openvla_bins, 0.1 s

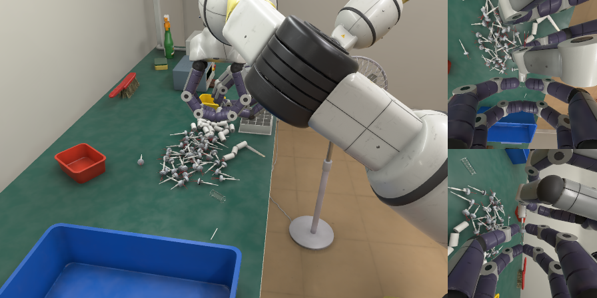R -8 -147 1057, -92 39 2, -34 -77 -53, 11, tips 30 -18 233, 29 18 233, -29 10 234, -29 -8 234. L -19 -79 951, -4 95 32, 99 7 -8, 12, tips 29 18 211, 29 -19 212, -29 -9 210, -29 10 210. Camera 663, 0 -83 -56

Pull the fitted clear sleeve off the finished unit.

128 128 128 128 128 128 0 128 128 128 128 128 128 128 128 128 128 128 128 128 129 127 128 128 128 0 128 128 128 128 128 128 128 128 128 128 128 128
